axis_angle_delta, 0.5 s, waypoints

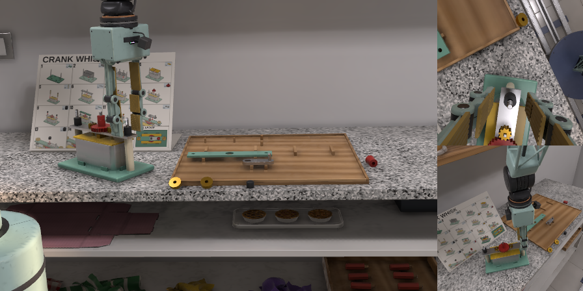R 220 -467 136, 0 0 -100, -27 96 0, 54. Base. Camera -1131 209 492, 79 -55 -27, -58 -81 -3

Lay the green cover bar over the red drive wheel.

position: -1.6 -0.3 3.5; rotation: -0.02 0.00 1.00 1.8
base: 0.0 0.0 0.0
